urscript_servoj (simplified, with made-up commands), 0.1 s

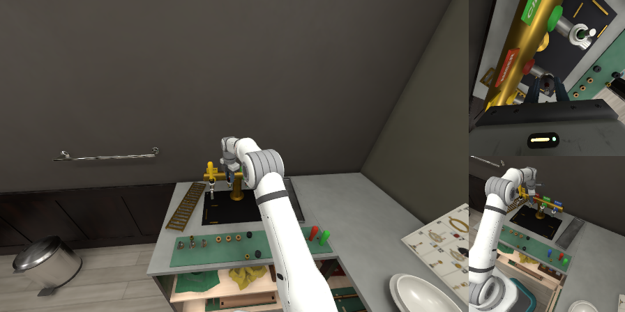R joints -24 50 62 0 68 65, 690 278 224, 0 0 -100, -65 -76 0, 28. Torso joints 552. Base. Camera 13 162 806, 84 11 -53, 13 -99 0
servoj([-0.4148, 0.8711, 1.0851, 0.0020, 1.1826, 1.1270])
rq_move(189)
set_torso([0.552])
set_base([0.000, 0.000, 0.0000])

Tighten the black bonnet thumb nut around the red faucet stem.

servoj([-0.4147, 0.8709, 1.0835, 0.0020, 1.1845, 1.1435])
rq_move(164)
